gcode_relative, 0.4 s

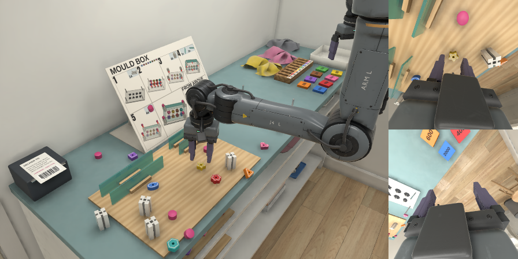R 619 -169 198, 0 0 -100, 0 -100 0, 94. L 282 495 54, 0 0 -100, -42 -91 0, 41. Base. Camera -431 673 655, 81 -18 -57, -21 -98 1

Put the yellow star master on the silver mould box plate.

T2 G91 G1 X-0.7 Y-0.1 Z-28.2 A0.3 B-0.5 C0.0 S1.3
